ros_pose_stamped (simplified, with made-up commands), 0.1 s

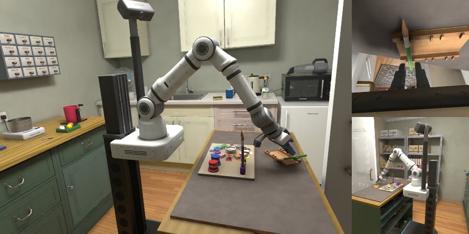R 715 20 64, 54 34 -77, -53 85 0, 18. Base. Camera 586 -1019 486, -35 91 -24, 94 34 -7
pose: {position: {x: 0.7154, y: 0.0200, z: 0.0642}, orientation: {x: -0.258, y: 0.904, z: 0.094, w: 0.327}}
gripper: {position: 0.0185}
base: {forward: 0.0000, left: 0.0000, turn_left: 0.000}

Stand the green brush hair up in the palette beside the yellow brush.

pose: {position: {x: 0.7170, y: 0.0201, z: 0.0509}, orientation: {x: -0.258, y: 0.904, z: 0.094, w: 0.327}}
